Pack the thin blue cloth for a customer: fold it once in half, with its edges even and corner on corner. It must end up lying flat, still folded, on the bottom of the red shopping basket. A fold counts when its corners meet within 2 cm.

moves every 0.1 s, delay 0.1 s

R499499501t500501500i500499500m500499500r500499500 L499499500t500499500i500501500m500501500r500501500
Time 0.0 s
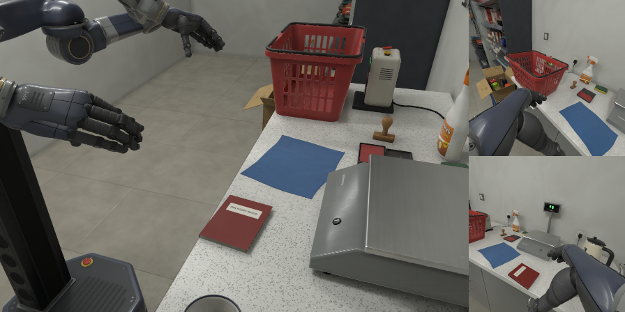C531 R448567380535582545594473477096t515488623i521606624m504606625r487607622l472604602e364598359 L481567506548574453428503430096t515512623i521394624m504394625r487393622l472396602e428560582

R502502505498501499500t500509501i500491501m500491500r500491500l500493504 L503502500503502499500t500491501i500509501m500509500r500509500l500507504
R507506511495502499500t500512501i500486501m500488500r500488500l500491505 L508505499507504499500t500488501i500514501m500512500r500512500l500509505
R515511521492503498500t500515501i500487501m500488500r500488500l501491504 L516510497513507498500t500485501i500513501m500512500r500512500l501509504
R522517531488505497500t500513500i500488500m500488500r500488500l501490504 L524515494519511496500t500487500i500512500m500512500r500512500l501510504
R526521536485507497500t500512500i500489500m500488500r500488500l500492502 L529518493523512496500t500488500i500511500m500512500r500512500l500508502e507491493
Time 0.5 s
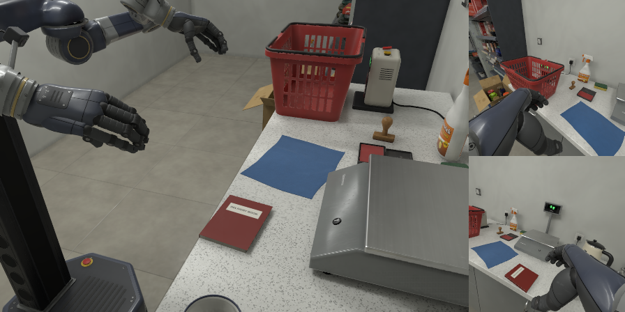C531 R455572388539586533592468476069t515505625i521588626m504591625r488591622l473593608e368600361 L488571504546581463421518441069t515495625i521412626m504409625r488409622l473407608e430559581

R527521537484507497500t500513500i500490500m500488500r500488500l500486501 L530519493524513496500t500487500i500510500m500512500r500512500l500514501e507488492
R528522538485506497500t500512500i500489500m500488500r500488500l500488500 L530519493523514495500t500488500i500511500m500512500r500512500l500512500e507492492
R529523539485506496500t500510500i500488500m500488500r500488500l500489500 L530519493523515495500t500490500i500512500m500512500r500512500l500511500
R530524541486506496500t500508500i500494500m500490500r500495500l500495500 L530520493521516495500t500492500i500506500m500510500r500507500l500505500
R531524542487506497500t500502500i500495500m500495500r500495500l500495500e536495522 L530520493519518496500t500498500i500505500m500505500r500505500l500505500
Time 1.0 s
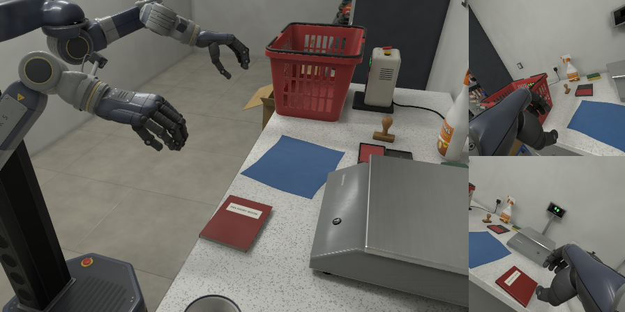C531 R472585408546589502587456477034t515522625i521571626m504571625r488573622l472575609e383600368 L506583501546588488413543478034t515478625i521429626m504429625r488428622l472425609e433555577

R532525542490505498500t500503500m500497500r500496500l500496500e536494525 L529520494516519497500t500497500m500503500r500503500l500504500
R533525542492504499500t500503499i500496499e535497529 L528518496512519497500t500497499i500504499
R533526541495503500500t501510498i500494499m500497499e533498533 L526517496508521498500t501490498i500506499m500503499
R533525540t500501500i500501500m500499500e528499534 L524516496505522500500t500499500i500499500m500501500
R532525539500500501500i500502500e525499534 L522515497502521501500i500498500m500499500
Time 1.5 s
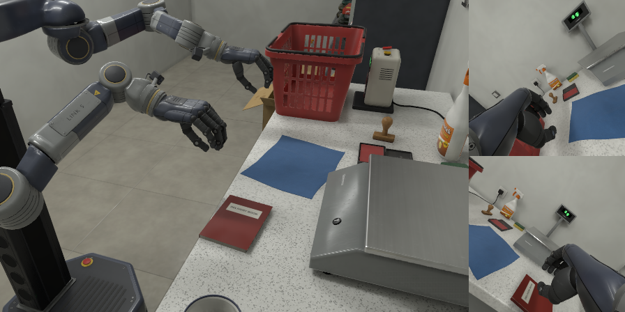C531 R489599429546588488585452477022t516529623i521565625m504567625r488569622l472571609e398598381 L520593498546588491414547518022t516471623i521435625m504433625r488431622l472429609e434557577

R531525538500500501500m500501500e523497535 L521514497500521502500
R530523533501501501500 L519511497500519502500m500499500e505494494
R526520525501501501500 L517506498500515500500e508504493
R523519520501500501500 L514506498499513500500
R525521515501500502500 L515506498500513500500
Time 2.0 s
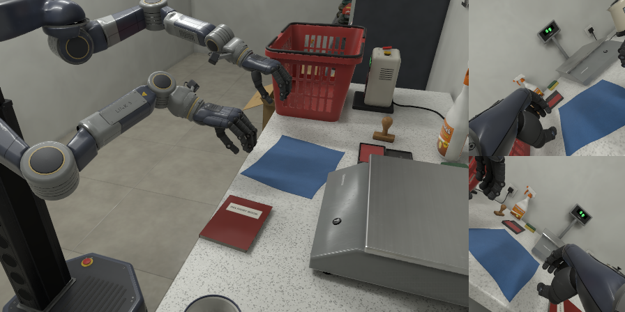C531 R508613449543589487586455476027t515526624i521568625m504568625r488569622l472571609e411596402 L532600497537590477425543549027t515474624i521432625m504431625r488431622l472429609e436558575

R528524509502500503500 L516508498500514501500
R527522505502500503500 L513509497500513501500
R521518502501500502500 L509507497501510500500
R511511499501500501500 L504503498501505499500
R503503497
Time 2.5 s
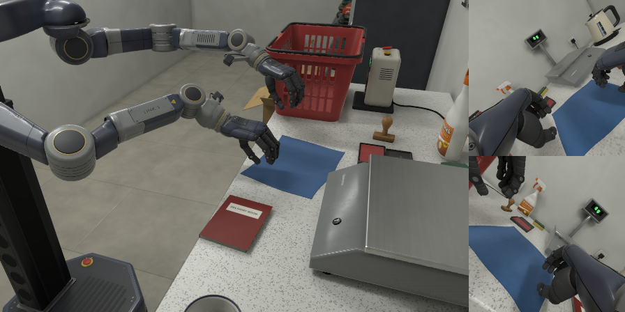C531 R520624453539591488588459476027t515526624i521568625m504568625r488569622l472571609e415594414 L539605496530591470435542563027t515474624i521432625m504431625r488431622l472429609e441575569

hold
L498498499500500500500
hold
hold
hold
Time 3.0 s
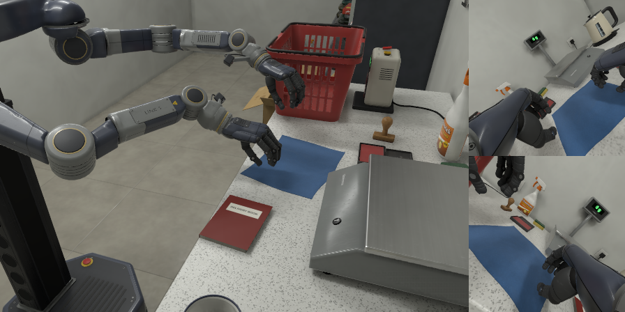C531 R520624452539591489588459476027t515526624i521568625m504568625r488569622l472571609e415594414 L539604495530591470435542564027t515474624i521432625m504431625r488431622l472429609e441575569

hold
R497498498 L496498499
hold
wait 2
R498500500
R496501500
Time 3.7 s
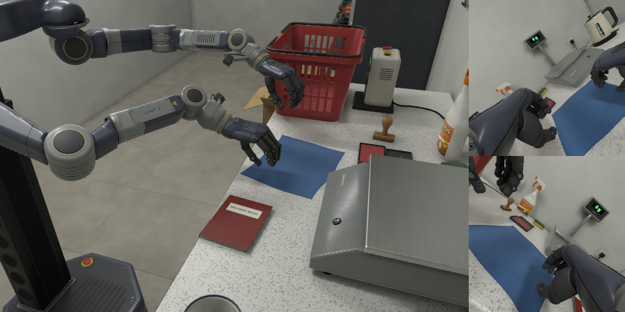C531 R520624452539591489588459476027t515526624i521568625m504568625r488569622l472571609e415594413 L538604495530591470435542563027t515474624i521432625m504431625r488431622l472429609e441575569

R495502499
R495503498
R495504499
R495503499
R496503499
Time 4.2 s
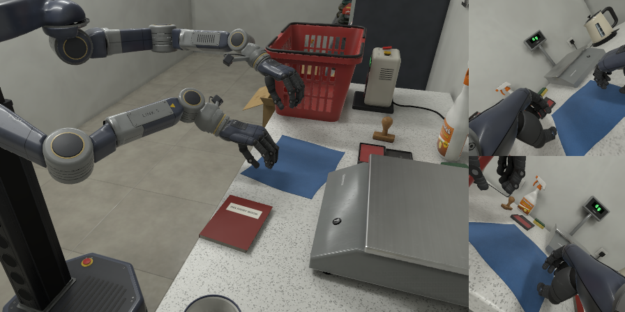C531 R518626452539591489588459476027t515526624i521568625m504568625r488569622l472571609e414596412 L538604495530591470435542563027t515474624i521432625m504431625r488431622l472429609e441575569

R498504499
R499504500
R499504500
R498504500
R498504499
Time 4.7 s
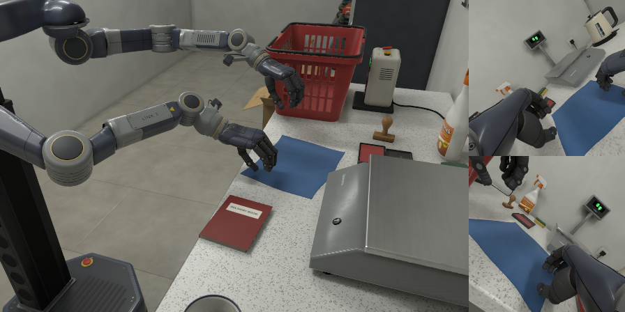C531 R518628452539591489588459476027t515526624i521568625m504568625r488569622l472571609e414597412 L538604495530591470435542563027t515474624i521432625m504431625r488431622l472429609e441575569

R498503499
R499503499
R499504500
R498505500
R499499499
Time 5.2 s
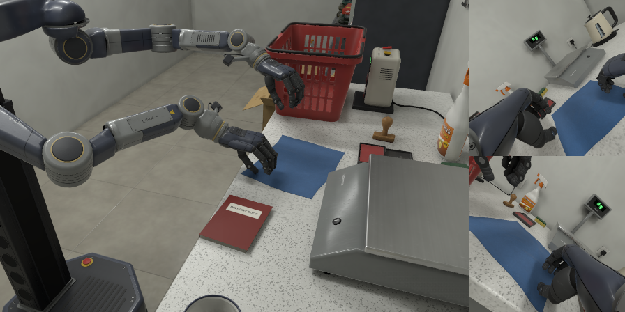C531 R518630452539591489588459476026t515527624i521568625m504568625r488569622l472571609e413598413 L538604495530591470435542563027t515474624i521432625m504431625r488431622l472429609e441575569

Rt501496501
hold
hold
hold
hold
R498501499
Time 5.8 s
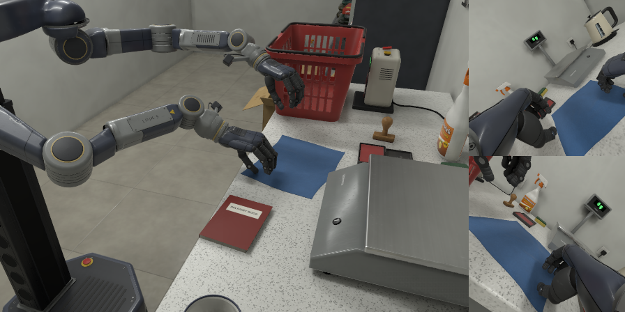C531 R518630452539591489588459476027t515526624i521568625m504568625r488569622l472571609e413598413 L538604495530591470435542563027t515474624i521432625m504431625r488431622l472429609e441575569

R497502498
R492502492t500497500
R487501485
R483501481t499495501
R482501481
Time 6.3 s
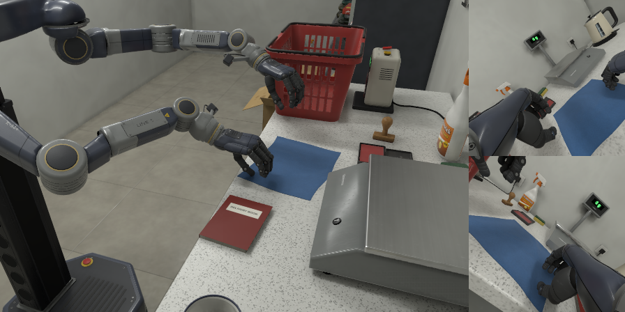C531 R514630448539591489588459476026t516527624i521568625m504568625r488569622l472571609e411600409 L538604495530591470435542563027t515474624i521432625m504431625r488431622l472429609e441575569

R484502482t499495501
R488500485 L499499499
R494492490500500501500t498495501 L499502494502496503500
R500483494501500503500t498495501e506488497 L500505488504492506500
R505482495502500506500t499500500e511481501 L500506483507489509500
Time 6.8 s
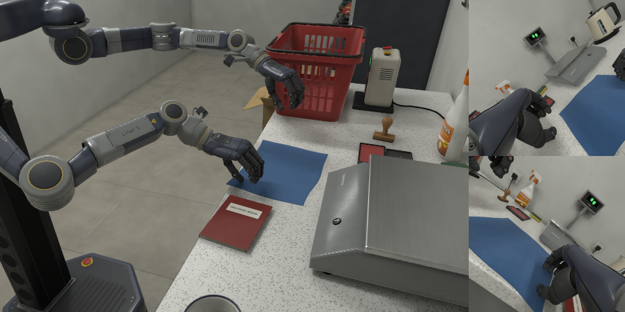C531 R509627441537592490589461475031t515522625i521568625m504568625r488569622l472571609e407602400 L538606493527593475430537561027t515474624i521432625m504431625r488431622l472429609e443570567

R507487494502501509500t500503499 L501509480508486512500
R509491492503500512500 L502511479508485512500
R511495491504500514500 L504515480509485512500
R514501490504500516500 L507525485508488512500
R516506488504500516500 L509533490507493511500
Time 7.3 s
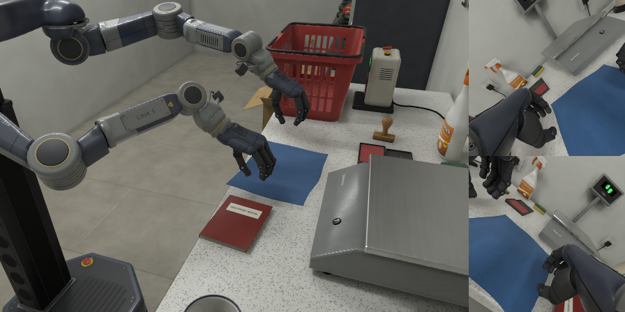C531 R515624437514599496595486473028t515525624i521568625m504568625r488569622l472571609e415591406 L540615483509600495411510544027t515474624i521432625m504431625r488431622l472429609e452558548

R513506490504500512500 L508532495505497508500e511518466
R508505494503500507500 L505523498503499504500e507513476
R502502496501500503500 L501510500
L498501499500500500500
hold
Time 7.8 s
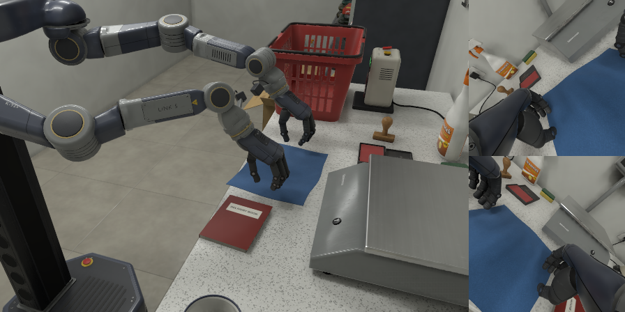C531 R519626434500600500596500473028t515525624i521568625m504568625r488569622l472571609e418583414 L543626483500600500409500541027t515474624i521432625m504431625r488431622l472429609e455563538

hold
R498507500 L498506501
R498513500 L497512502
R497513500 L497513502
R497509500 L498509500
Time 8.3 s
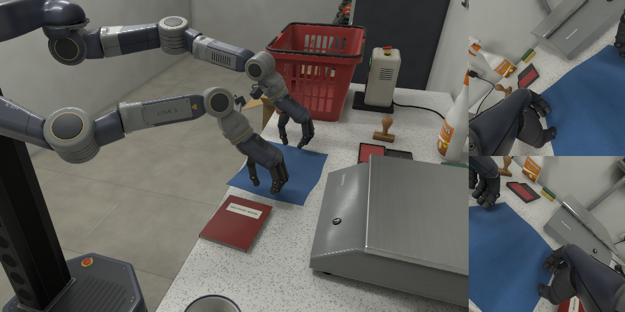C531 R519631434500600500596500473028t515525624i521568625m504568625r488569622l472571609e418586414 L543630483500600500409500541027t515474624i521432625m504431625r488431622l472429609e455566539

R498505499 L498505499
hold
Ri500501500r500498500l500498500
Rt501505499i500499500m500499500r500495500l500495500
Rt501510498i500496499m500498499 Lt500496500i500503500m500504500r500504500l500504500
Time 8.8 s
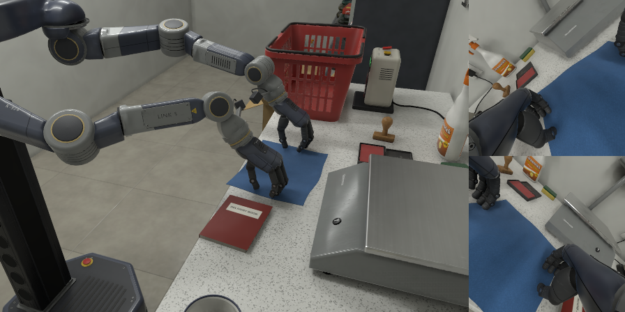C531 R519632434500600500596500473027t515526624i521568625m504568625r488566622l472568609e418586415 L543632483500600500409500541027t515474624i521432625m504431625r488431622l472429609e455567538

R498501499t502515496i500492498m500496499 L498500500t500495500i500504500m500505500r500505500l500505500
R498501499t501516496i500491498m500495499r500498500l500498500 L498501500m500505500r500505500l500505500
Rl500498500 L498500500500500499500t500496500i500504500m500505500r500505500l500505500
R498501499500500499500t500507498i500496499m500497499r500498500l500497500 Lt500496500i500504500m500505500r500505500l500505500
R498500499t499489505i500504503m500500502r500496500l500496500 Lt500496500i500504500m500505500r500505500l500505500
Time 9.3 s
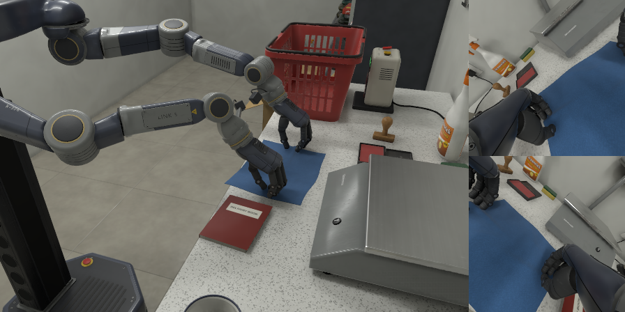C531 R519633434501600500596499473001t516544619i521558623m504562624r488563622l472564609e418586415 L543632483501600500409501541016t515469624i521437625m504438625r488438622l472436609e455567539

Rt499490505i500503503m500499502r500495500l500495500 Lt500496500i500504500m500505500r500505500l500506500
Rt499494504i500501502m500498502r500495500l500495500 Lt500496500i500504500m500505500r500505500l500506500
Rt499501501i500497500m500496500r500494500l500494500 Lt500496500i500504500m500505500r500505500l500506500
R498500499t499502501i500496500m500495500r500494500l500494500 Lt500495500i500504500m500505500r500505500l501506500
R498500499t500503500i500496500m500495500r500494500l500494500 Lt500495500i500504500m500505500r500506500l501506500
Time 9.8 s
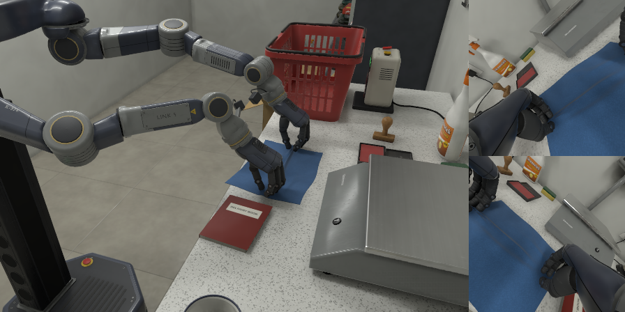C531 R519632434502600500596499473005t515538624i521558625m504559625r487555622l472556609e418587414 L543632483501600500409501541003t515463624i521444625m504447625r487446622l472446609e455567539

Rt500504500i500496500m500495500r500494500l501494500 Lt500495500i500504500m500505500r500506500
Rt500504500i500495500m500495500r500495500 Lt500494500i500505500m500505500
Rt499505500i500495500m500495500 Lt500493500i500505500
Rt499505500i500495500m500495500 L498500500t500497499i500506499m500501500
Rt500506499i500494498m500494499 L498501500t501490496m500504498r500501500
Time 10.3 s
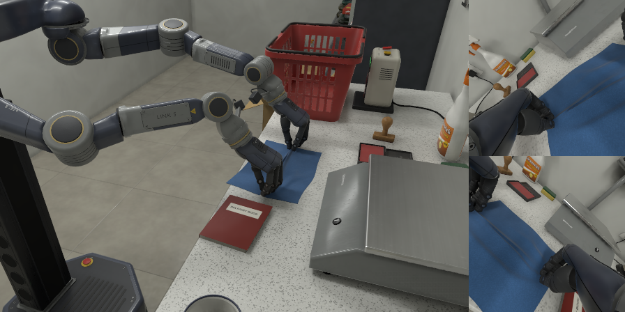C531 R519632434501600500596499473000t515541625i521553626m504552626r487547622l473549609e418587414 L543632483501600500409501541000t515460626i521448626m504450627r487452622l473451609e455567539

Rt500508497m500497498 Lt501480493i499510496m500507497
Rt501516494i499493497m500495497 Lt502472490i498514494m501508496
R498501499t503524491i498489496m501494497 Lm501508496
Rt504524491
hold
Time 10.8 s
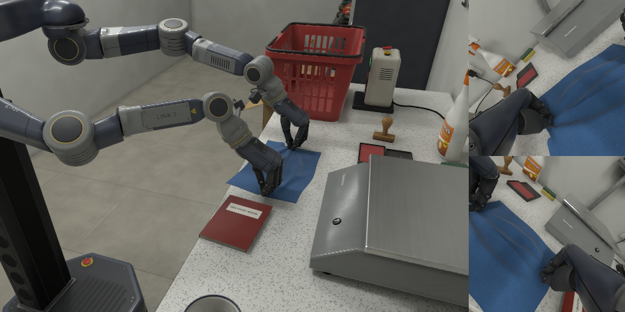C531 R519632434501600500596499473000t512544625i520550625m505549625r487547622l473549609e418587414 L542632483501600500409501541000t514458626i520448626m503451626r487453622l473451609e455567539

hold
hold
hold
Rt504522491
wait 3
L499502500
R499502500500500501500t503514494i501492497m500500498r500505500l499504500 L499503500t502483494i500508497m501502498r500495500l499496500
Rt502497499i501506500m499512502r500510500l498513501 Lt501501498i501495500m501491499r500490500l498487501
Rt502484500i501514501m499515501r499519500l499519500 Lt501515499i501490499m501485500r499481500l499480501
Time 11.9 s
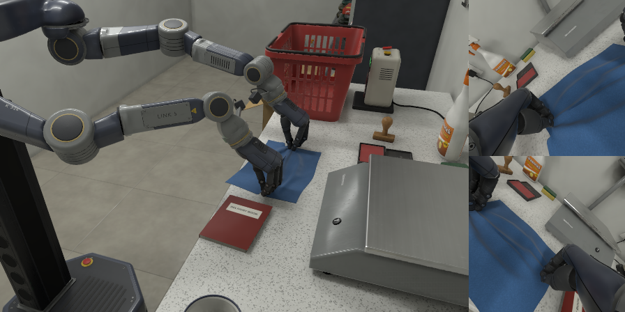C531 R519632434501600500596499473000t513544624i520551626m505551625r487550622l472552609e418586415 L542632483501600500409501541000t515457625i520447626m503450626r487451622l472448609e455567539

Rt502482500i500517500m500512500r500514500l500514500 L499503500t500519499i500484500m501487499r500486500l500486500
Rt501484500i501517499m500514500r500509499 Lt500519499i500484499m501485499r501491500l501494499
Rt500488500i501514499m500512500r501505500l501504499 Lt500514499i500487499m500488499r501495500l501496499
R498501499t500490500i500510499r500503500 Lt500509499m500494500
Rt500491501i500502501m500506501 Lt500502500i500495500r500501500l501500500
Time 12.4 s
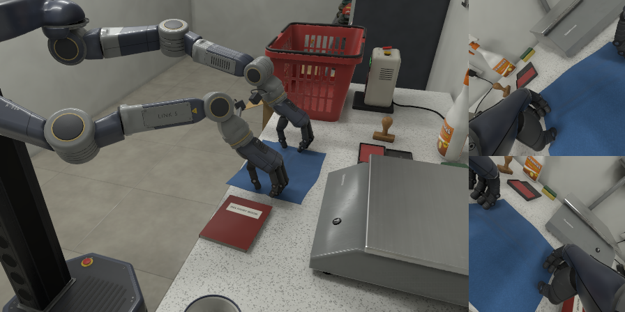C531 R519632434500600500596500473030t515527623i521573624m504571624r488568622l472570609e418586415 L543632483501600500409501541033t515477623i521428624m504429624r488432622l472429609e455567539

Rt500502501i500500501m500501501r500499500l500499500 Lt500491500i500503500m500502500l500503500
Rt501512499i500495500m500497500 Lt501483498i500508500m500504500
Rt501519496i500492499m500495499 Lt502479496i500511499m500505500
Rt501518495i500491499m500495499
Rt501509497i500495499m500496499r500498500l500499500 Lt500494499m500503500r500502500l500502500
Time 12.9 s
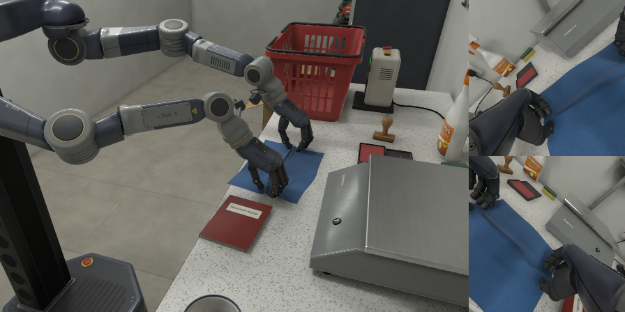C531 R519632434500600500596500473009t516542620i521566624m504567624r488567622l472569609e418586415 L543632483501600500409501541006t517457620i521438623m504434624r488434622l472432609e455567539

Rt500499501i500499500m500498500r500497500l500497500 Lt499502501r500503500l500503500
R498500499t499494503i500502501m500499501r500497500 Lt499506503i500499501m500500501r500503500l500503500
Rt499493503m500500501l500497500 Lt499507503i500498501
Rt499495502i500502501r500498500 Lt499506502i500497501r500502500l500502500
Rt500497501r500498500l500498500 L498500499500500500500i500498501m500500501r500502500
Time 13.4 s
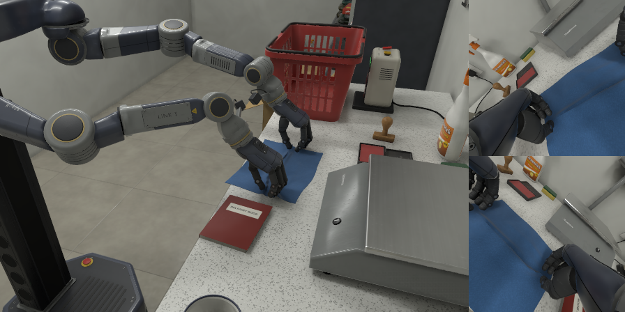C531 R519632434501600500596499473012t515538623i521565625m504565624r488564622l472565609e418586415 L543632483501600500409501541011t515463622i521437624m504436624r488438622l472436609e455567539

Rt500497501 Lt500503501
Lt500502501
R498500499i500502501 L498500500t500502501i500498501
R498494500500500499500t500496501i500503501m500501501r500502500l500502500 L499494500t500504501m500498501r499498500l500498500
R497488500t500492501m500503501r500505500l500505500 L499489500t500508501i500496501m500496501r499494500l500494500
R493486502500500498500t500490501i500502500m500504501r500507500l500507500 L498486499500500499500t500509501i500496500m500495500r500492500l500492500
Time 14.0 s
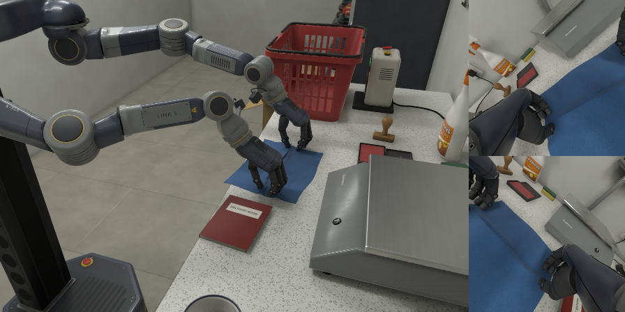C531 R519630434501600500596499473020t515532624i521568626m504566625r488564622l472566609e418586414 L543630483501600500409501541020t515469624i521434626m504434626r487437622l472434609e455566539

R490487503i500502500m500503500 L497487499i500496500r500493500
R492493501 L497492500500500499500i500498500
Rt500498500 Lr500499500
Lt500501500
hold
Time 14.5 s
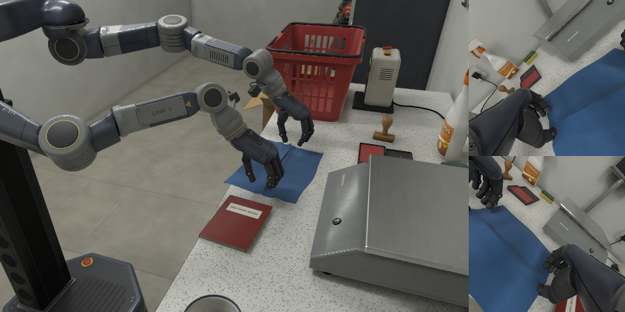C531 R516627435503600500596497473030t515525625i521569626m504569625r488569622l472571609e417587411 L543627484502600500409502541029t515475625i521431626m504430625r487430622l472429609e454564540

R499499500 L498500499
R497503501500502500500 L498503500500503500500
R496507502500504499500 L498507500500505500500
R497509502499504500500 L498509501
R498509501 L498508500500502500500
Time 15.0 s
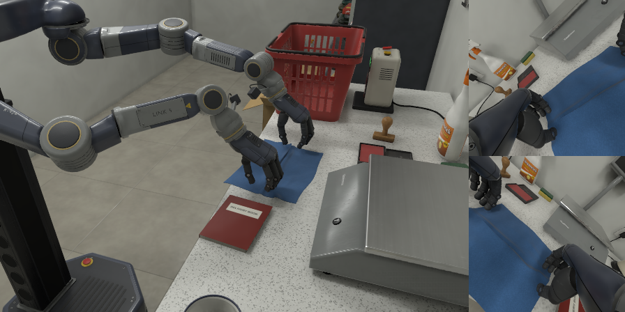C531 R516630436503600499595497469030t515524625i521569626m504569625r488569622l472571609e417588412 L543630484502600499411502545030t515475625i521431626m504430625r487430622l472429609e454567541

R498508501 L499507500
R498507499 L498506499
L498504499
hold
hold
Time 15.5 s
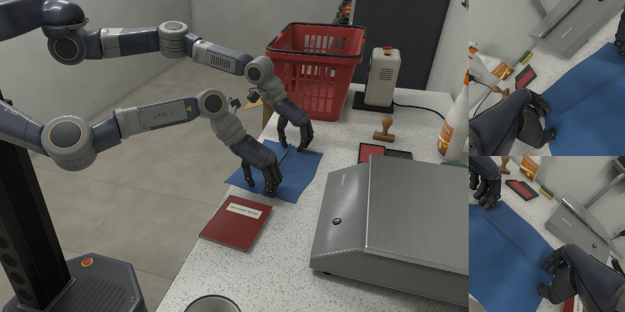C531 R516632436503600499595497468029t515525624i521569626m504569625r488569622l472571609e417589413 L543632484502600499411502546029t514475624i521431626m504430625r487430622l472429609e455569540

R499504499t500504500i500495500m500496500r500496500l500495500 Lt501496500i500505500m500504500r500505500l501504500
R499504499500500499500t500505500i500494500m500495500r500495500 L498504500500500499500t501495500i500506500m500505500l500505500
Ri500494500m500495500r500495500l501495500 Lt501495500i500506500m500505500r500506500l500505500
Rt500505500i500494500m500495500r500495500l501495500 Lt501495500i500506500m500505500r500506500l500505500
R499504498i500494500m500495500r500495500l500495500 Lt501495500i500506500m500505500r500506500l500506500
